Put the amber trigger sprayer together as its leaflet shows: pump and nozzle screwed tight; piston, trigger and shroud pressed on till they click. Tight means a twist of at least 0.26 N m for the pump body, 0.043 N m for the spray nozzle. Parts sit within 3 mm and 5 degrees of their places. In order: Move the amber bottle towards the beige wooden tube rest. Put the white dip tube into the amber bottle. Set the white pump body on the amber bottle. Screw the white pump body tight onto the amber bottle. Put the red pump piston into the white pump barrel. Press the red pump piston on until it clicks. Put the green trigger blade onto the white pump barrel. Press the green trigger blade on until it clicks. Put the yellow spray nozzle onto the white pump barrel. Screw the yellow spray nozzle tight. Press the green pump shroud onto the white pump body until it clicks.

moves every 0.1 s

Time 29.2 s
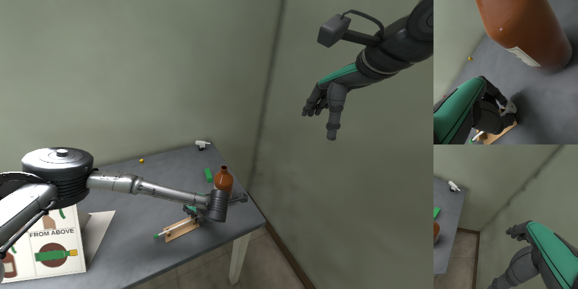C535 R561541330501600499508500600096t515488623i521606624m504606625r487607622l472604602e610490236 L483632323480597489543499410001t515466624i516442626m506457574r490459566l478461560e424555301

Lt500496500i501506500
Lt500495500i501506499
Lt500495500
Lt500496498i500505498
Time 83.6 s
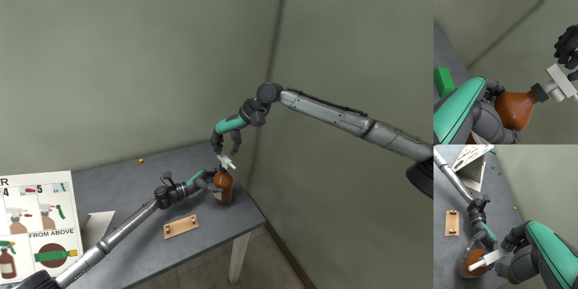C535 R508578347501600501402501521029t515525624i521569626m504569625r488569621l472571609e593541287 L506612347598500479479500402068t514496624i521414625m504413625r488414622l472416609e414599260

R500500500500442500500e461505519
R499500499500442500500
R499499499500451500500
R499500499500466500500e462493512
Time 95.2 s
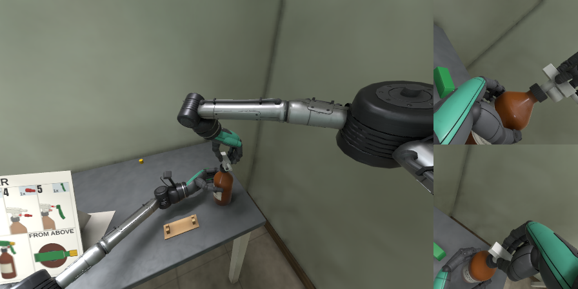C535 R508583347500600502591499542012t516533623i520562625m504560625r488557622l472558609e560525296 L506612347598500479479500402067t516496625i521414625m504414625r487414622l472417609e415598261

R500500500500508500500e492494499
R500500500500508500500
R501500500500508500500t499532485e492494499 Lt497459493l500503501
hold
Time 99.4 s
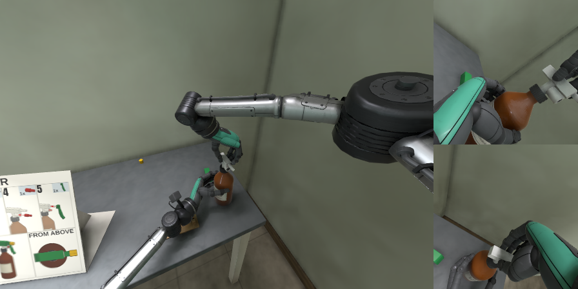C535 R508584347500600501594500534013t513532624i521559624m504561626r487562622l472558609e557522296 L506611346596500528528499404067t514496624i521414625m504413625r488414622l472417610e423608238

Rt503513496i500495498m500495498r500497499
Rt500499500i501500500m501500500r500501500
Rt500499500i501501500m500501500r500501500l500501500
Rt500499500i501502500m500502500r500502500l500503500
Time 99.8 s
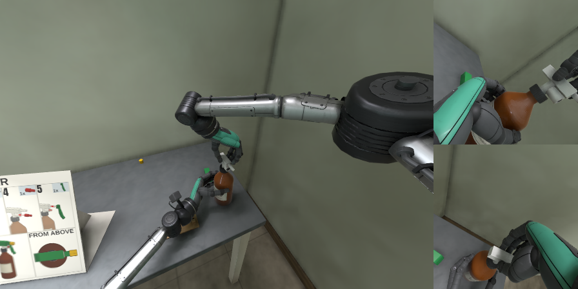C535 R508583347500600502594500533017t512529624i522560624m504562626r487563623l472558609e557523296 L506611346596500528528499404068t514496624i521414625m504413625r488414622l472417609e423608238

Rt500499500i500503500m500502500r500502500l500504500
Rt501496500i500505500m500505500r500505500l500506500
Rt502493500i499508501m500508500r500508499l500509500
Rt502495500r500506499l500509500
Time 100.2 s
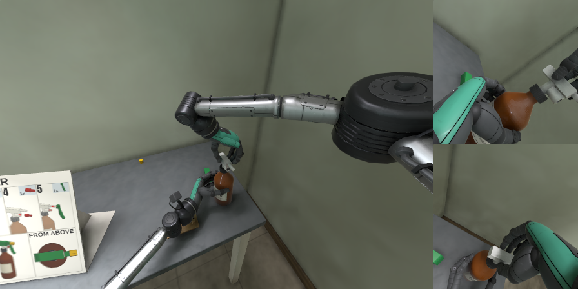C535 R508584347500600502595500533027t513525624i522566625m504567626r487569622l472566609e557523296 L506611346596500529529499404068t514496624i521414625m504413625r488414622l472417609e423608238

Rt502498500r501502499l500507500 Lt501459493l500504501
R500499500m500500499 Lt501465495i499519498m500511498r500505500l500503501
R500493500 Lt500485500i500508500m500504500r500502500l500501500
R500486500 Lt499500500i500499500m500499500r500499500l500499500
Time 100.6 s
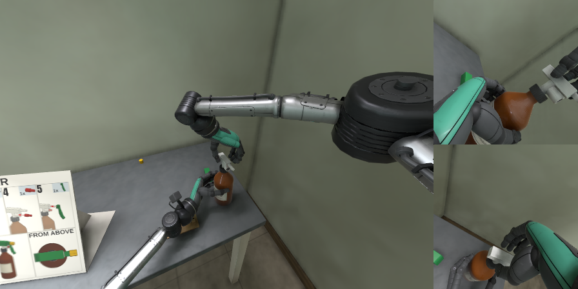C535 R508583347500600502595500533032t515523624i521570625m504570625r488571621l472573609e557522296 L506611346596500529529499404068t515497624i521414625m504413625r488414622l472417610e423608238

R500480500i500501500e499485496 Lt500501500
R500478500e497481495 Lt500501500i500498500m500498500r500498500l500498500
R500480500e498483495 Lt500501500i500498500m500498500r500497500l500497500
R500484499 L499500500t500503500i500495500m500495500r500495500l500495499
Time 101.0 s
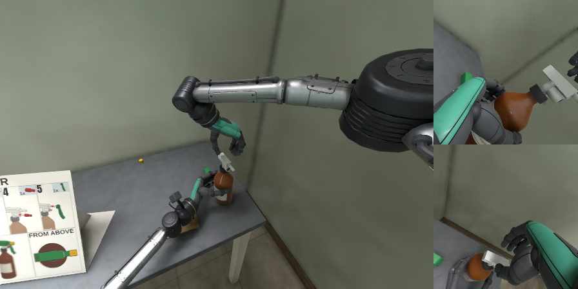C535 R508575348500600502595500533032t515523624i521570625m504570625r488571621l472573609e556516294 L506612346596500529529499404074t514500624i521411625m504411625r488411622l472414609e423608238

R500491499 L491500497t500504500i500494500m500494500r500493500l500492498
R500497500 L481500494t500502500i500495500m500495500
L472499491r500497500l500495498
L468499490t501499500l500497499
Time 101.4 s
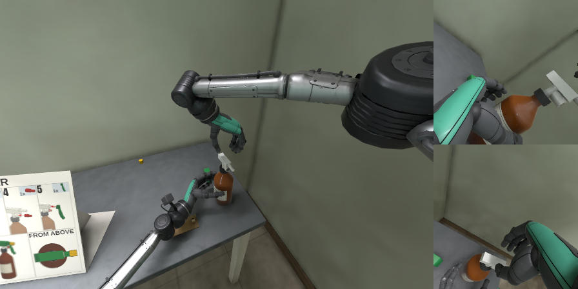C535 R508572347500600502595500532032t515523624i521570625m504570625r488571621l472573609e556515294 L499612344596500529529499404083t514503624i521405625m504405625r488405622l472406607e421607233

L471499491
L478499494
L488500496
hold
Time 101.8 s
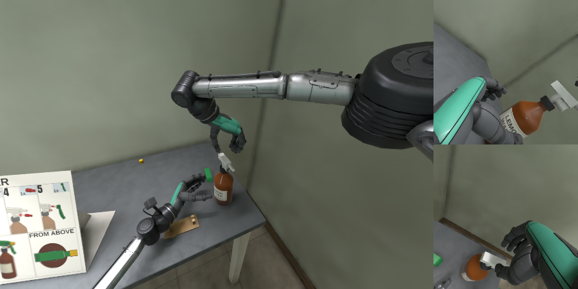C535 R508572348500600502595500533032t515523624i521570625m504570625r488571621l472573609e556515294 L490612342596500529529499404082t515502624i521405625m504405625r488405622l472404607e419607227

L500499500
hold
hold
Rt500498501i499503501m500498499
Rt500488502i498514502m500486490r500490496l501497499
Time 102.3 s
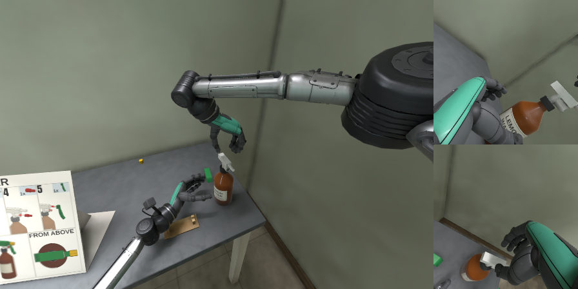C535 R508572347500600502595500533033t515522624i521571625m504569625r488571621l472573609e556515294 L489612342596500529529499404082t515502624i521405625m504405625r488405622l472404607e419607227

Rt500476501i496526501m501478474r501477481l504481492
Rt500472499i495527498m502478458r502472461l506469475
Rt500477497i496519496m502489464r502483457l505473460 L500500500
Rt501488497m501499481r501494469l501487463
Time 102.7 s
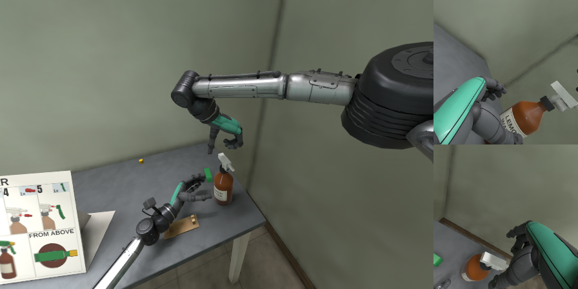C535 R508572347500600502595500533065t514492624i516602625m506543582r490541582l478540582e556515294 L490612342596500529529499404082t515502624i521405625m504405625r488405622l472404607e419607227

Rm500500493l500498481
Rr500500495
Rt500499500m500499498r500500498l501500498
Rr500500498
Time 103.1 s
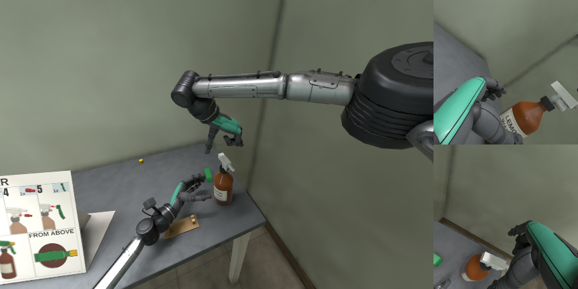C535 R508572347500600502595500533072t515488623i515605624m506543575r490540567l478538563e556515294 L489612342596500529529499404082t515502624i521405625m504405625r488405622l472404607e419607227

Rl501500498
hold
Rl500500499
Rl500501499 L501496494501499501500
L501491486501498501500
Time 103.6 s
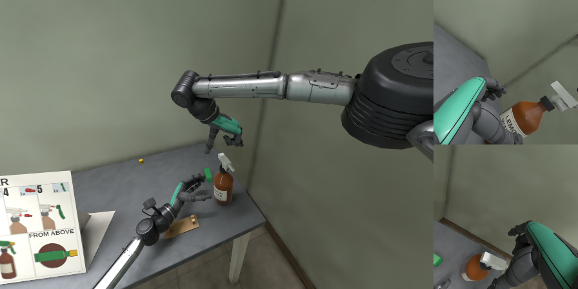C535 R508572347500600502595500533072t515488623i515605624m506543574r490540566l479538561e556515294 L490611341596500529529500404082t515502624i521405625m504405625r488404622l472404607e419606226

L502486475500497501500
R500499499 L503483465499497500500
L506486457498499499500
L508492455497501498500
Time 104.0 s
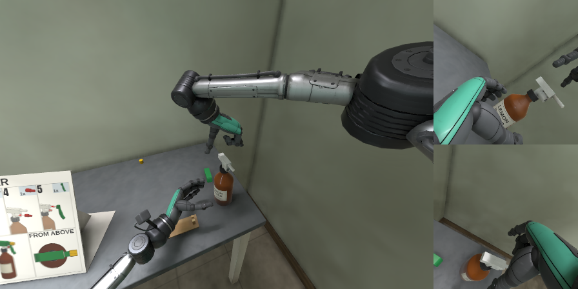C535 R508572347500600502595500533072t515488623i515605624m506543574r490540566l479539560e556515294 L491606328594501533533499406082t515502624i521405625m504405625r488404622l472404607e408600219

L511497460499502498500e517496457
L512501467501503499500e537503453
L511502477502503500500e540504461
L509502485502502501500e530502475
